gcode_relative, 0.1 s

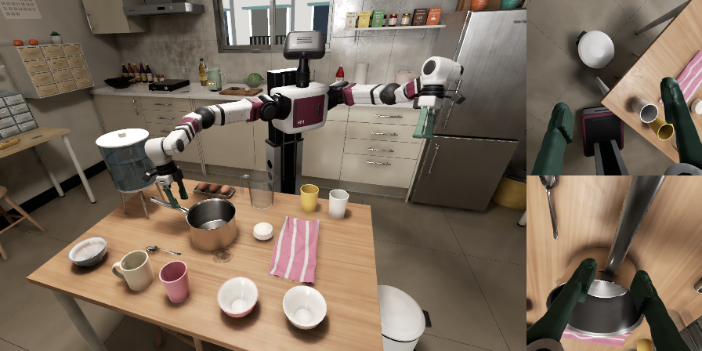R 245 -678 145, 12 13 -98, -73 68 0, 42. L 617 95 362, 23 -24 -94, 22 -93 29, 100. Camera 1087 -750 687, -77 39 -50, 47 88 -3

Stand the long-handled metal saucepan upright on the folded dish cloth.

T1 G91 G1 X0.8 Y0.7 Z-4.7 A0.0 B0.0 C-0.2 S42.1
T2 G91 G1 X0.0 Y-0.1 Z0.0
